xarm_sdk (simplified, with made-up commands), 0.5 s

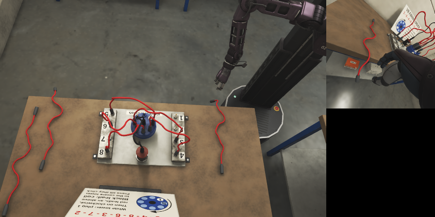R 312 -446 902, 5 -2 -100, 98 -18 5, 34, tips 12 16 104, 20 62 105, 5 63 105, -8 33 55, -18 33 50. Base. Camera 1138 -654 2069, -44 -5 -90, -28 96 8
arm.set_servo_cartesian([312.3, -446.5, 901.8, 177.1, 0.7, 79.6])
arm.set_gripper_position(355)
arm.move_thumb(12.4, 16.2, 104.4)
arm.move_index(19.9, 62.4, 105.1)
arm.move_middle(5.4, 62.6, 105.2)
arm.move_ring(-8.0, 33.5, 55.4)
arm.move_little(-17.9, 32.7, 50.0)
base.move(0.0, 0.0, 0.0)

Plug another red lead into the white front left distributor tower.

arm.set_servo_cartesian([284.7, -473.8, 802.0, 168.8, 11.7, 47.3])
arm.set_gripper_position(358)
arm.move_thumb(12.2, 16.2, 104.5)
arm.move_index(19.9, 62.2, 105.1)
arm.move_middle(4.7, 62.8, 105.3)
arm.move_ring(-8.0, 33.5, 54.6)
arm.move_little(-17.4, 32.6, 49.7)
base.move(-0.1, 0.1, 0.0)
